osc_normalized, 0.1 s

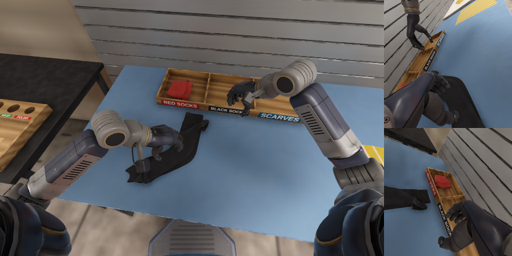R 508 -166 927, 1 0 -100, 86 51 1, 48, tips 15 15 124, 21 78 126, 4 78 125, -12 78 121, -28 81 109. L 358 79 866, -1 0 -100, -52 85 1, 58, tips 15 -10 124, 21 -83 125, 4 -83 126, -13 -84 122, -28 -86 109. Base. Head 0 55. Camera 105 0 1378, 57 0 -82, 0 -100 0

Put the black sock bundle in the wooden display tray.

[-0.001, -0.077, 0.004, 0.000, 0.000, 0.000, 0.00, 0.000, 0.000, 0.000, 0.000, 0.000, 0.000, 0.000, 0.000, 0.000, 0.000, 0.000, 0.000, 0.000, 0.000, 0.000, 0.017, -0.037, -0.027, 0.003, -0.001, 0.095, -0.20, 0.000, 0.000, 0.000, 0.000, 0.000, 0.000, 0.000, 0.000, 0.000, 0.000, 0.000, 0.000, 0.000, 0.000, 0.000, 0.000, 0.000, 0.000, 0.000, 0.000]
